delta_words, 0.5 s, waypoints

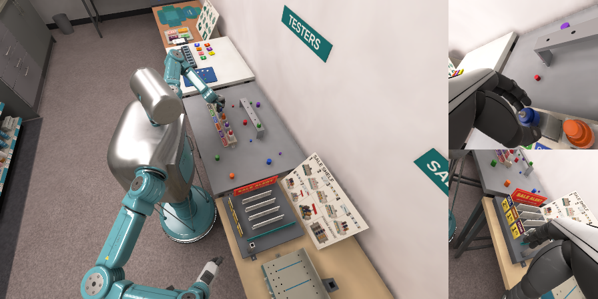R -73 927 54, 0 100 0, 54 0 84, 96, tips 15 -12 123, 21 106 124, 4 106 125. L -46 1013 1027, 1 100 0, -37 0 -93, 35, tips 15 -22 124, 24 -72 126, 7 -72 125. Base. Camera 1114, -2 83 56, 100 2 0

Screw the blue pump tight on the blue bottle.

R right 0 tipaway 0 L left 1 away 1 ccw 7 tipleft 1t500500500i500499500m500501500 B500500500
